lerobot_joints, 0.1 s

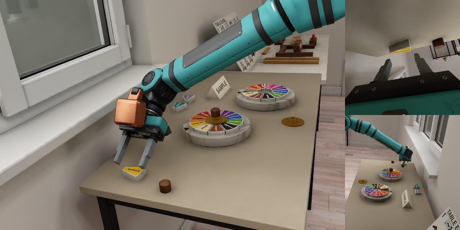R joints 9 22 97 60 71 -113, 860 63 44, 18 80 -57, -98 21 0, 62. Camera 551 712 447, 26 -89 -38, -97 -24 -10
{"j1.pos": 8.7, "j2.pos": 21.6, "j3.pos": 96.7, "j4.pos": 59.8, "j5.pos": 71.3, "j6.pos": -112.5, "grip.pos": 56}

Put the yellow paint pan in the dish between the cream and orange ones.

{"j1.pos": 8.8, "j2.pos": 21.8, "j3.pos": 97.0, "j4.pos": 59.9, "j5.pos": 71.2, "j6.pos": -113.0, "grip.pos": 64}
